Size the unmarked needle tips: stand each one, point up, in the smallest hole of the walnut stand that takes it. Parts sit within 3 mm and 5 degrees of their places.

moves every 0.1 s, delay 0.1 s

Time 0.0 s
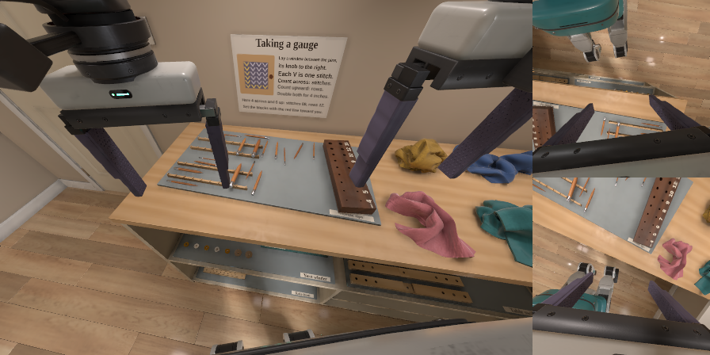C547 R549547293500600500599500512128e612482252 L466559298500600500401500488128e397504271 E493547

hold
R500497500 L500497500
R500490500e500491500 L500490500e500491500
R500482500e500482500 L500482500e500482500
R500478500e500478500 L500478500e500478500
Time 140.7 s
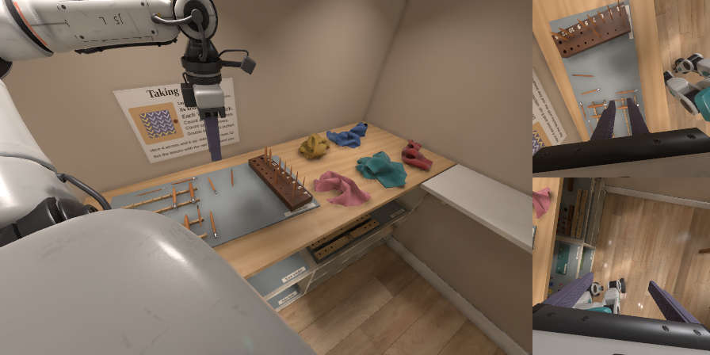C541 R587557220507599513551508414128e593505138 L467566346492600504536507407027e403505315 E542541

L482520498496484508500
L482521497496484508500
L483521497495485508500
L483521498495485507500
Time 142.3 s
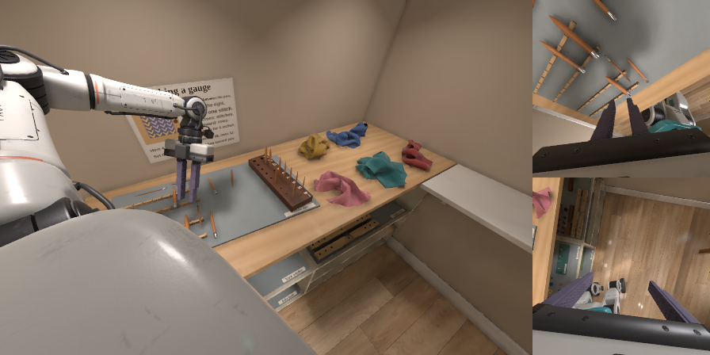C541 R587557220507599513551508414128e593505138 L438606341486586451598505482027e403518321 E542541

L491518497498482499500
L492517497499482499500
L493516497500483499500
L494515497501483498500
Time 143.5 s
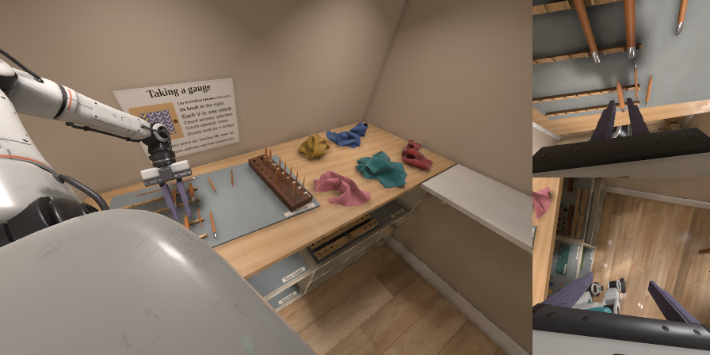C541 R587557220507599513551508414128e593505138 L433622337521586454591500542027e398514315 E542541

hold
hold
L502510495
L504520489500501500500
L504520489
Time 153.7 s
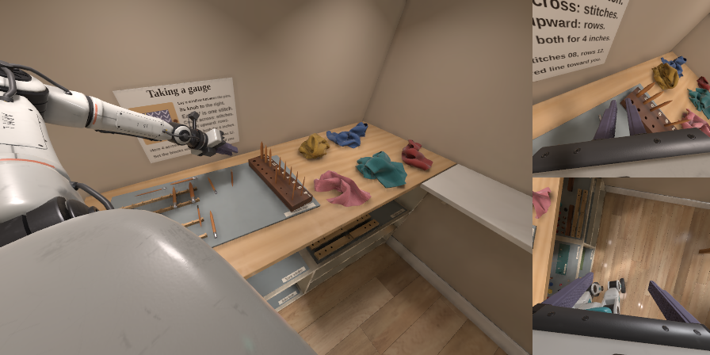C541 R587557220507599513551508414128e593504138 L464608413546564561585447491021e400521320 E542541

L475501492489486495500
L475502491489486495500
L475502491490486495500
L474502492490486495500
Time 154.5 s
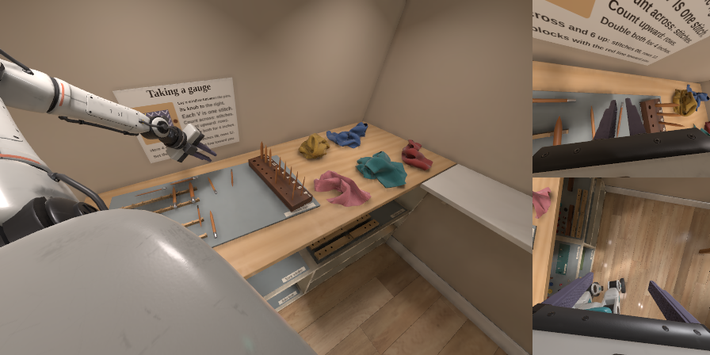C541 R587557220507599513551508414128e593505138 L443609406533576556568440541021e398511313 E542541

L475504492489486495500e497497495
L476504492489486495500e496500495
L477506492489486495500
L477506492490486495500
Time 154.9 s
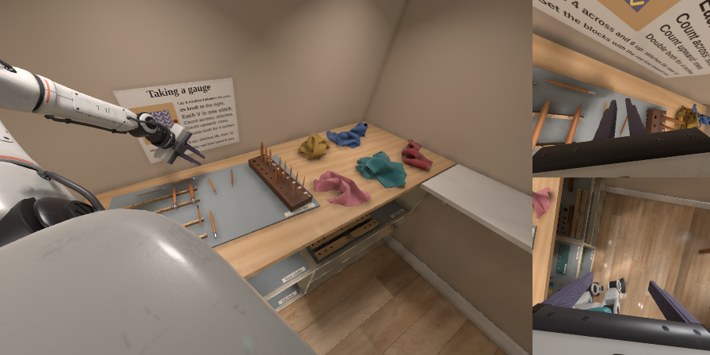C541 R587557220507599513551508414128e593505138 L431611402528582550549443566021e396511310 E542541

L478505492490486494500
L478505493489486494500
L480506493489486495500
L480507493489486495500
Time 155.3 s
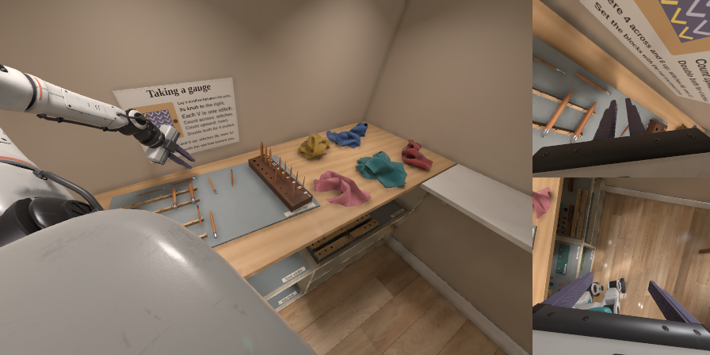C541 R587557220507599513551508414128e593505138 L421613399526587542528452583021e395511310 E542541

L482506494490486495500
L483506494490486495500
L485506495489486495500
L486507495489486494500
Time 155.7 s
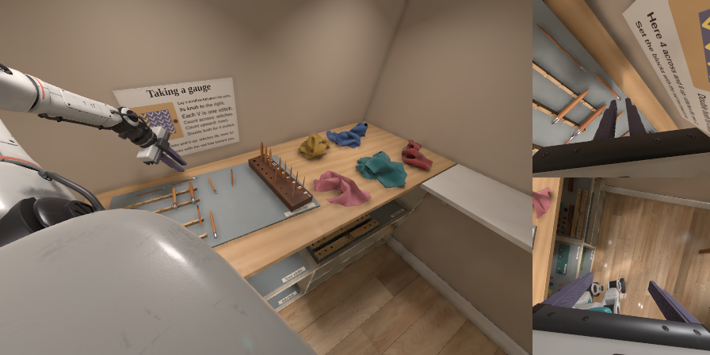C541 R587557220507599513551508414128e593505138 L413616396525591533505465593021e396512311 E542541

L488507496490486495500
L489507496490486495500
L491507497490486495500
L493507498490486495500
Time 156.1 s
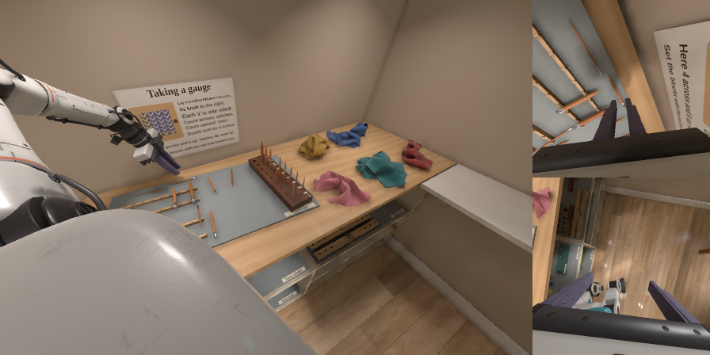C541 R587557220507599513551508414128e593505138 L407619394527593523482481597021e397516314 E542541

L495507498489486494500
L497506499490487495500
L499504500494492497500
hold
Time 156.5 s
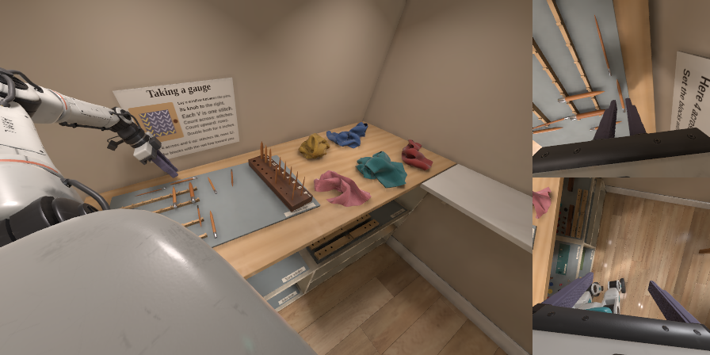C541 R587557220507599513551508414128e593505138 L405622393531594515461498592021e397523318 E542541

hold
L500500500
hold
L500502500
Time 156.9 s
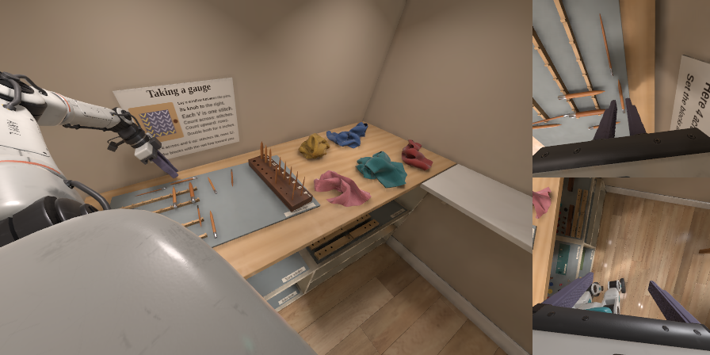C541 R587557220507599513551508414128e593505138 L405622393531594514459500591021e397524318 E542541

L500503501
L501504501
L501504501
hold
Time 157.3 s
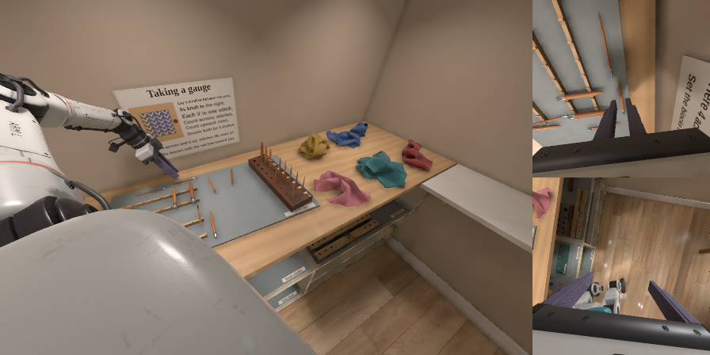C541 R587557220507599513551508414128e593505138 L405624393531594514459500591021e397525319 E542541

L500501500
hold
hold
L504511501
L508521503
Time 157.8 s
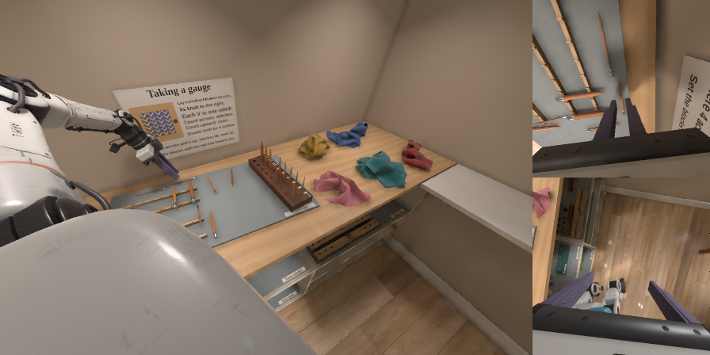C541 R587557220507599513551508414128e593505138 L405624393531594514459500591021e397526319 E542541

L508522503
L505516503
L503510501
L502505501
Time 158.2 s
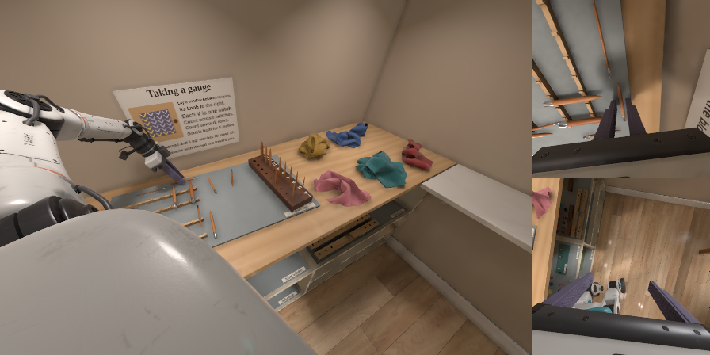C541 R587557220507599513551508414128e593505138 L408633394531594514459500591021e398533320 E542541

hold
hold
L500500500500500500479
hold
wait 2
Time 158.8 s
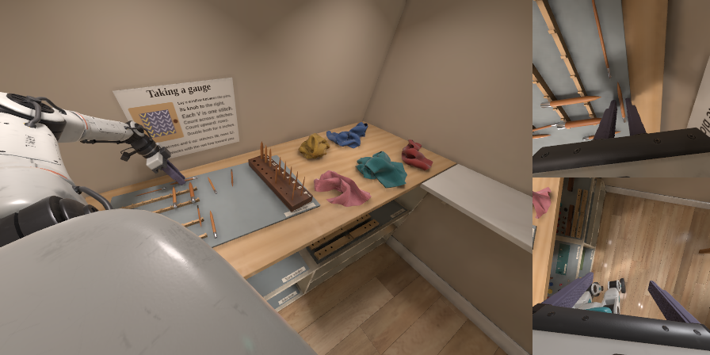C541 R587557220507599513551508414128e593505138 L409634395531594514459500591021e397534320 E542541

hold
hold
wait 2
L500497500
L501493500501501500500
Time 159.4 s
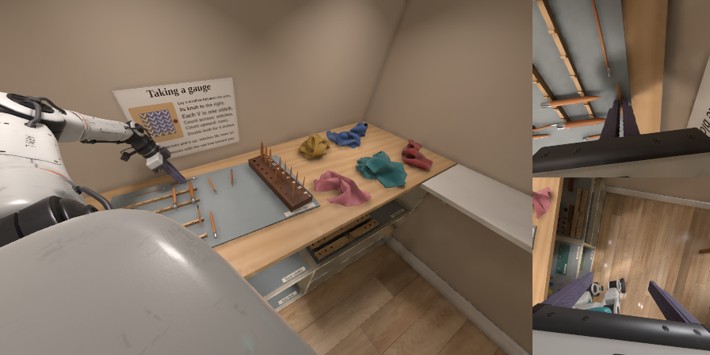C541 R587557220507599513551508414128e593505138 L409634394531594514459500591008e397534320 E542541

L503489501505505500500
L505487501510509500500
L505485501512512500500
L507485500512513500500
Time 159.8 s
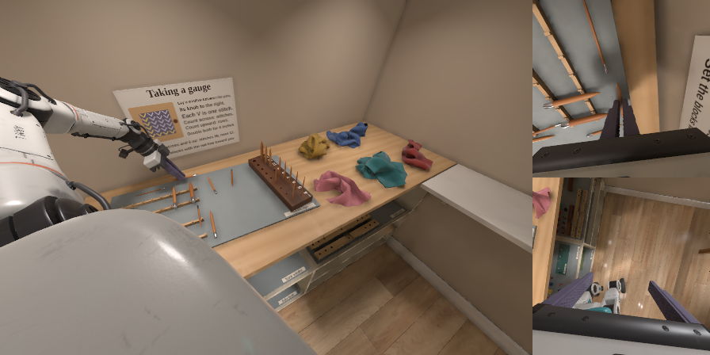C541 R587557220507599513551508414128e593504138 L410629395532592520468490594008e397527319 E542541

L510486501512513500500
L511487501512513501500
L512487501512513501500
L514486501512513501500
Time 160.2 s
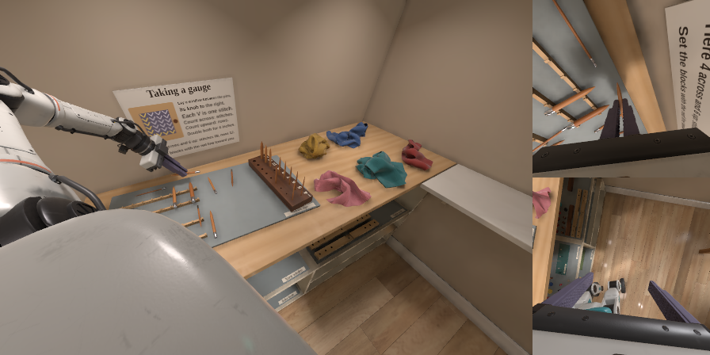C541 R587557220507599513551508414128e593504138 L414622395536588530488472595008e395520315 E542541

L516486501512513501500
L518487502512514501500
L519488502511514502500
L520488502511514502500
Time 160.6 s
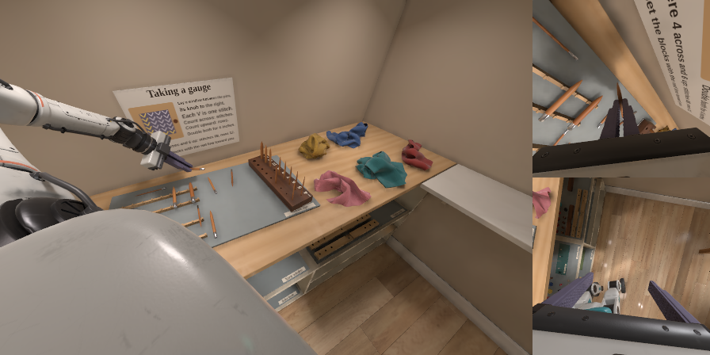C541 R587557220507599513551508414128e593504138 L422617396542582538508455589008e393517310 E542541

L521488502511514502500
L522488502511513502500
L522489503512513503500
L524489502512514503500
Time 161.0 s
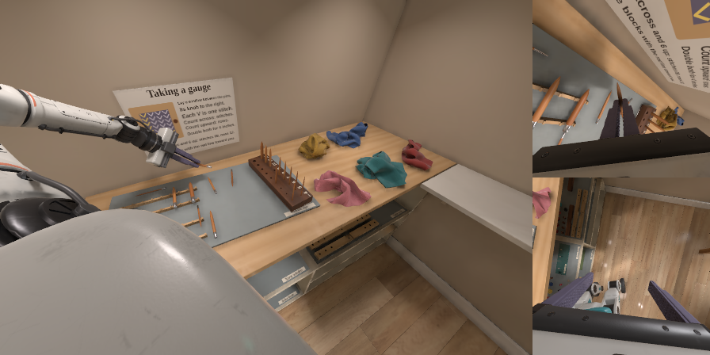C541 R587557220507599513551508414128e593504138 L431611397547577542527442576008e391517307 E542541

L525489502512514503500
L525490502511513503500
L525491502511513503500
L526491503512513503500
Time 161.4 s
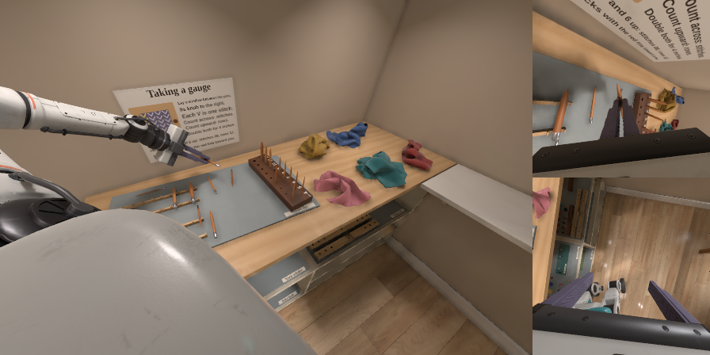C541 R587557220507599513551508414128e593504138 L442607398552572545545432558008e390518306 E542541

L527491503512513503500
L527491503512513504500
L527492502512513504500
L527493502512513504500
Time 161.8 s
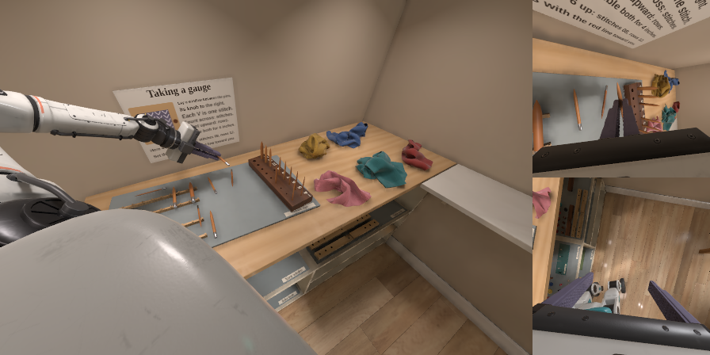C541 R587557220507599513551508414128e593504138 L453603399557567547558426534008e389521307 E542541

L528493503512513504500
L528493503512512504500
L527494502512512504500
L526495502512512504500
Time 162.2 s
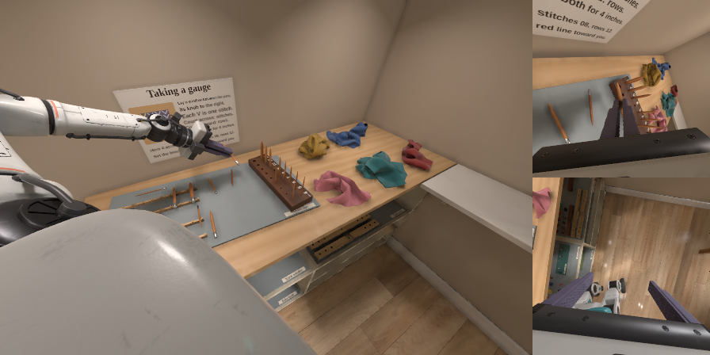C541 R587557220507599513551508414128e593504138 L465600400562562547567426508008e390524309 E542541

L527495503513512504500
L527496503513512503500
L526497502513512503500
L525497502513512504500
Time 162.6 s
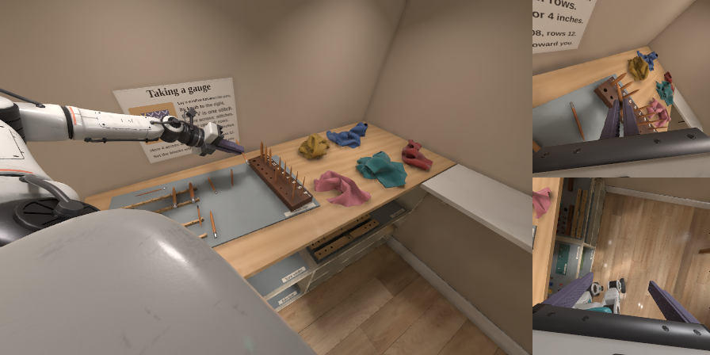C541 R587557220507599513551508414128e593504138 L477598401568557547570432481008e392529313 E542541

L524497502513512504500
L524498502513511503500
L523499502513511503500
L522499502513511503500
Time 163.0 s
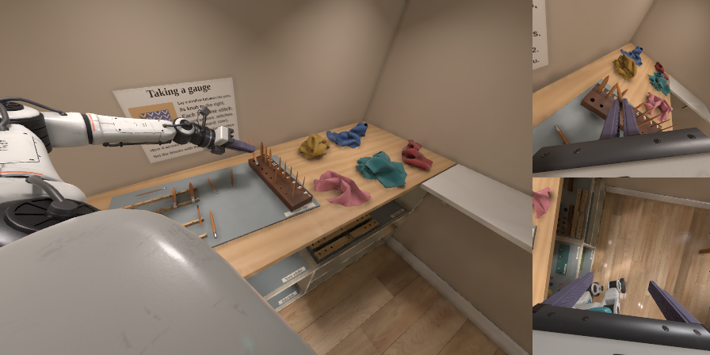C541 R587557220507599513551508414128e593505138 L488597402573551545568442455008e394535317 E542541

L521501502513512503500
L520501502514512503500
L519501502514511502500
L517503501513511502500
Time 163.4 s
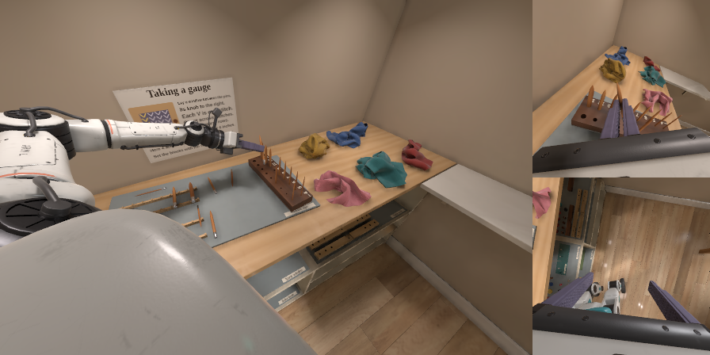C541 R587557220507599513551508414128e593505138 L497597403579546541561457433008e398540321 E542541

L516504501513512502500
L515504501514512502500
L514504501514512502500
L512505501514512502500
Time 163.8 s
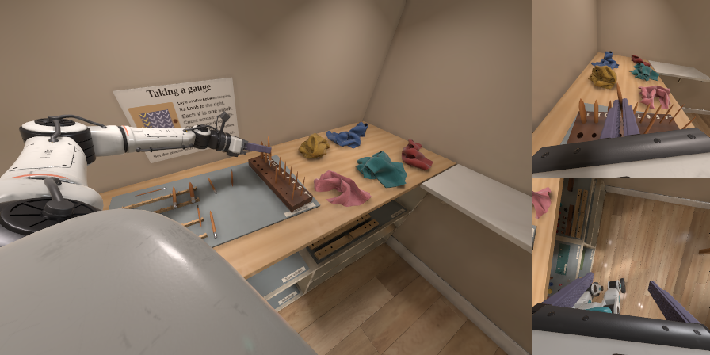C541 R587557220507599513551508414128e593505138 L504599404584540535548474416008e402545324 E542541

L510506501514512501500
L508507500512511501500
L504504500507507500500
L501502500
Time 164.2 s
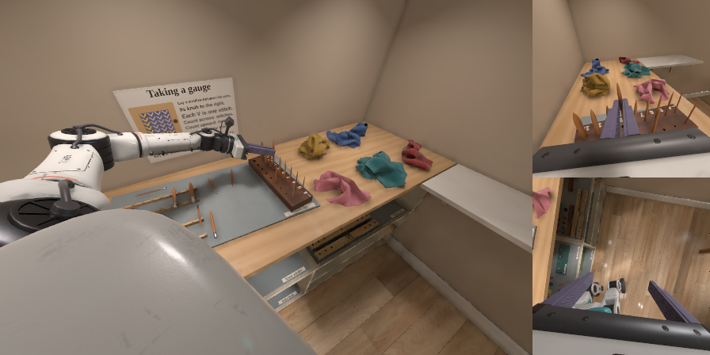C541 R587557220507599513551508414128e593505138 L508602404589536528533491406008e407551327 E542541

hold
hold
L502504500505504501500
L503507501509508501500
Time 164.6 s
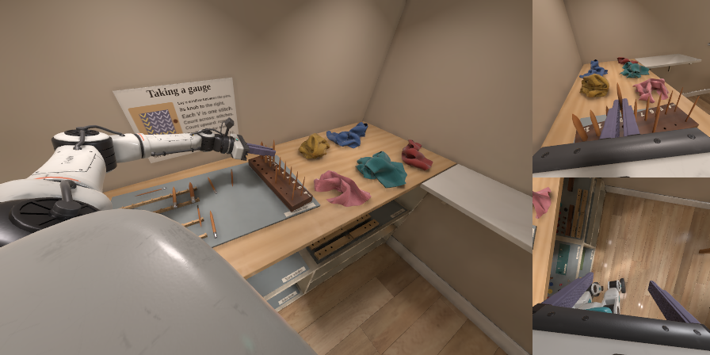C541 R587557220507599513551508414128e593505138 L508602404590535527531493405008e407552328 E542541

L503508500506506500500
L501506500
L500505500
L500504501
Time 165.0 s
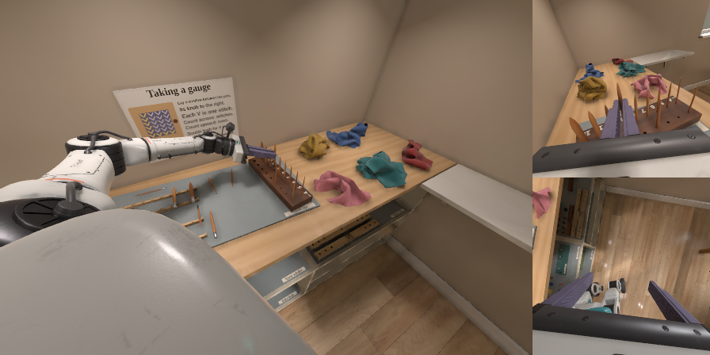C541 R587557220507599513551508414128e593505138 L509605404591534523525500403007e410556329 E542541

hold
L500501500
hold
hold
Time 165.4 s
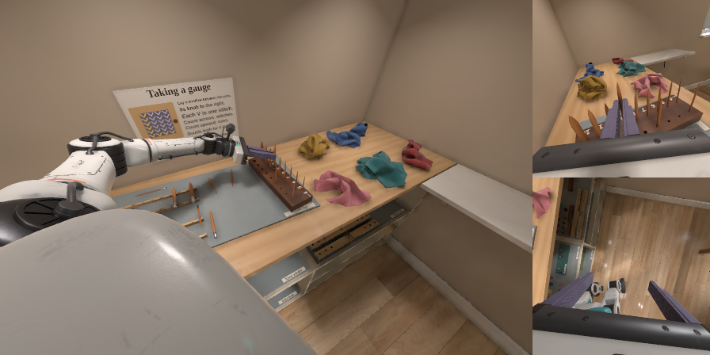C541 R587557220507599513551508414128e593505138 L509606404591534523525500403007e411557329 E542541

L501504499500500502500
L501508499
L501508499499500501500
L500507500
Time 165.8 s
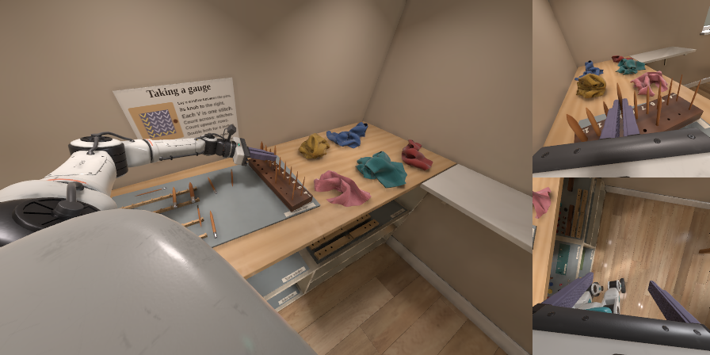C541 R587557220507599513551508414128e593505138 L510608404590536523525501403008e411557329 E542541

L500507500
L500507500
hold
hold
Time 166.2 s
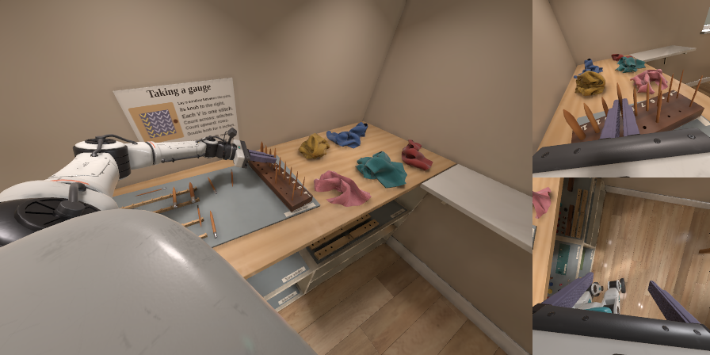C541 R587557220507599513551508414128e593504138 L510611404590536523525500403008e412558329 E542541

hold
L500500500
hold
L500504500
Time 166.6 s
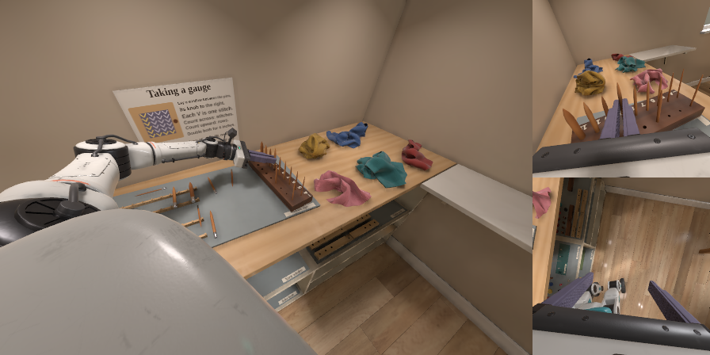C541 R587557220507599513551508414128e593505138 L510611404590536523525500403008e412558329 E542541

L500510500
L500512500e505503502
L501510500
L501505500500500500512
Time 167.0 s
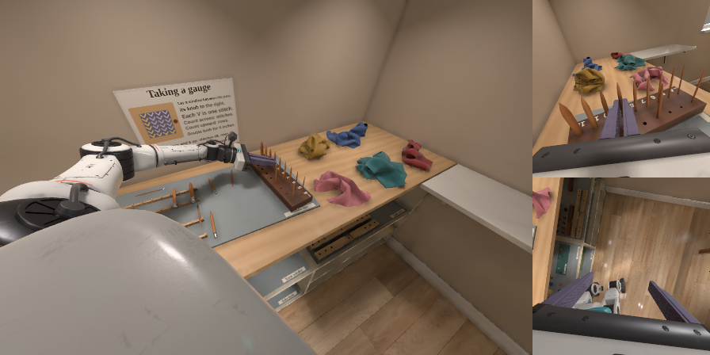C541 R587557220507599513551508414128e593505138 L510615404590536523525500403008e413560329 E542541

L500503500
hold
hold
hold
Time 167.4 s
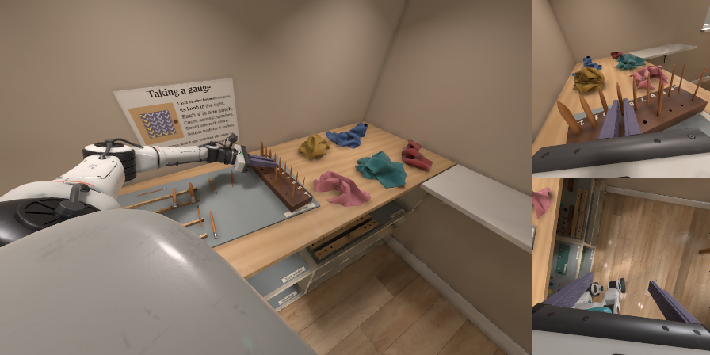C541 R587557220507599513551508414128e593505138 L510616404590536523525500403019e414561330 E542541

hold
hold
hold
L494497498
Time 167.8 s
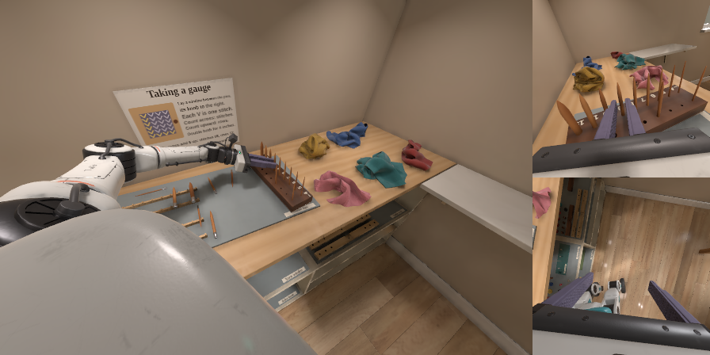C541 R587557220507599513551508414128e593505138 L510616404590536523525500403020e414561330 E542541

L488495497
L482492496
L480491495500500501500
L485493496498499502500
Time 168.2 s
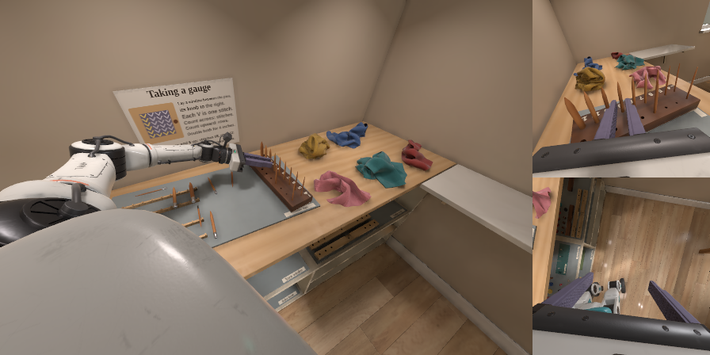C541 R587557220507599513551508414128e593505138 L504614402590536523525500403020e410558328 E542541

L492495497495499503500
L493495498490497505500
L489494498487495507508
L486494496485494508500
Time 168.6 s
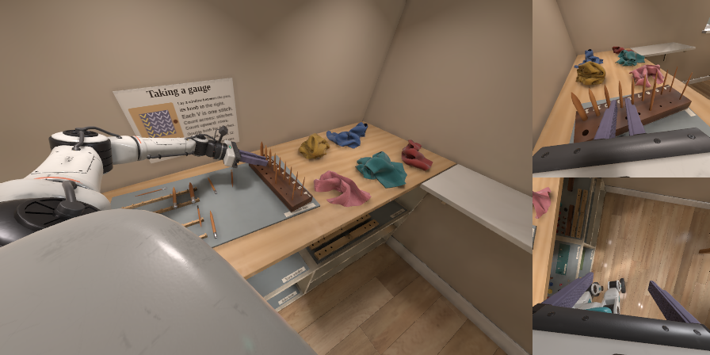C541 R587557220507599513551508414128e593505138 L499611401587544522529491405020e406552327 E542541

L484495495485494507500
L482496495485494507500
L480496494485493507500
L477497494485492506500
